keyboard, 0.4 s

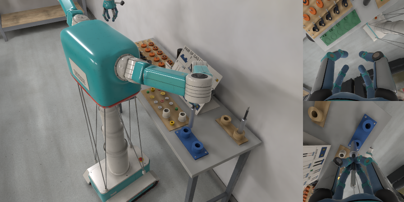R 218 860 929, 1 100 0, -98 1 -19, 5, tips 0 -9 123, 9 0 122, 0 10 123, -10 0 123. L -277 682 1569, 0 100 0, 62 0 -79, 40, tips 0 27 123, 26 0 123, 0 -26 123, -27 0 123. Base. Camera 1120, -1 67 74, 100 1 0

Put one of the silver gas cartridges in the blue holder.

R> a23 f4 s9 x5
